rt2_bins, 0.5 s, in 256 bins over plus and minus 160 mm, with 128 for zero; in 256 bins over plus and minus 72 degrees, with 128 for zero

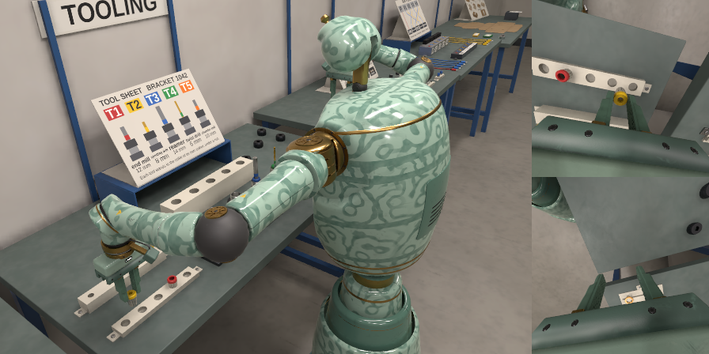R 370 -459 1069, 1 0 -100, 100 -5 1, 54. L 352 584 907, 2 1 -100, 0 100 1, 24. Base. Camera -358 976 1602, 53 -69 -48, -80 -59 -4

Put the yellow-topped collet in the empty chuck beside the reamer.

0 128 128 128 128 128 128 129 133 42 162 128 128 128 254 128 128 128
